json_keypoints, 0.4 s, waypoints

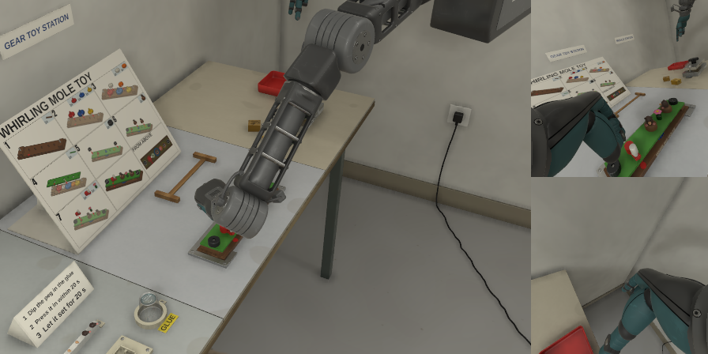R 560 25 200, -1 32 -95, 74 -64 -22, 72, tips 15 -12 123, 16 105 124, 6 44 75, -10 40 66. L 158 755 81, 25 -32 -91, -93 17 -32, 0, tips 24 -47 82, 17 -53 126, 6 -44 76, -10 -40 68. Base. Camera -514 1403 862, 52 -61 -59, -75 -66 1
{"right": {"points": [561.6, -13.3, 313.2, 526.5, 54.6, 209.9, 594.1, -4.2, 189.2], "thumb": [15.1, -12.3, 123.0], "index": [15.5, 105.5, 123.8], "middle": [5.9, 43.9, 74.7], "ring": [-10.2, 40.0, 66.1]}, "left": {"points": [127.6, 793.5, 190.6, 148.2, 756.5, 77.9, 166.9, 753.1, 84.2], "thumb": [23.8, -46.7, 82.1], "index": [16.8, -52.5, 125.7], "middle": [6.0, -43.9, 76.3], "ring": [-10.1, -40.0, 68.2]}, "base": [0.0, 0.0, 0.000]}

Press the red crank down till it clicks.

{"right": {"points": [561.7, -13.1, 313.0, 526.6, 54.7, 209.7, 594.2, -4.0, 189.0], "thumb": [14.9, -12.0, 123.1], "index": [15.7, 105.6, 124.2], "middle": [5.9, 43.9, 74.6], "ring": [-10.2, 40.2, 66.5]}, "left": {"points": [128.7, 793.8, 178.5, 150.0, 756.1, 66.1, 168.6, 752.7, 72.6], "thumb": [20.8, -44.0, 80.1], "index": [16.8, -47.3, 124.4], "middle": [5.9, -43.5, 74.5], "ring": [-10.0, -39.9, 66.3]}, "base": [0.1, 0.0, 0.000]}
